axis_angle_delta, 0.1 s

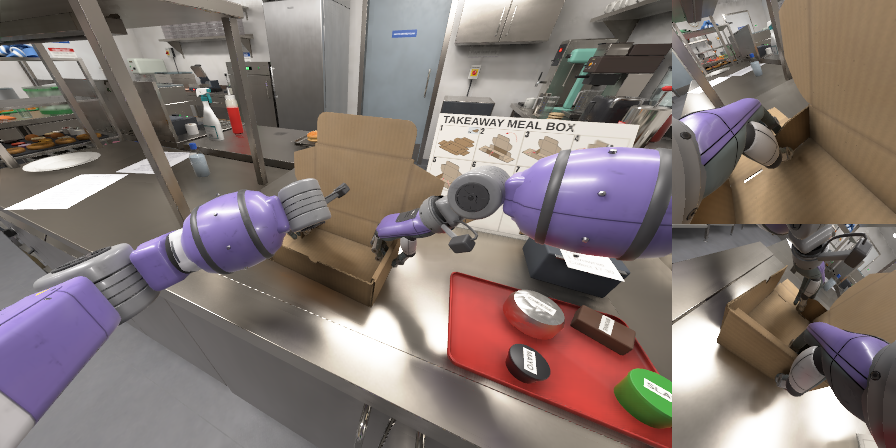R 551 -21 928, 9 -2 -100, 30 95 0, 8, tips 15 39 122, 21 61 124, 4 62 125, -12 64 121. L 613 197 929, 36 -8 -93, -53 -84 -14, 0, tips 17 -42 123, 20 -61 125, 3 -54 123, -12 -53 121. Base. Head 13 36. Camera 187 19 1273, 79 18 -58, 22 -98 0

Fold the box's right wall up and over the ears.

right position: 0.0 0.0 -0.5; rotation: -0.58 0.82 -0.02 0.3; gripper: 0.0; thumb: 0.4 2.4 -1.1; index: 0.0 -1.5 -0.5; middle: 0.1 -1.0 -0.4; ring: 0.0 -0.3 0.0
left position: -0.4 -0.2 0.1; rotation: -0.08 0.99 -0.07 0.1; gripper: 1.3; thumb: -0.2 1.1 0.0; index: 0.0 -0.6 -0.1; middle: 0.0 -0.9 0.0; ring: 0.0 -0.9 0.0
base: 0.0 0.0 0.0
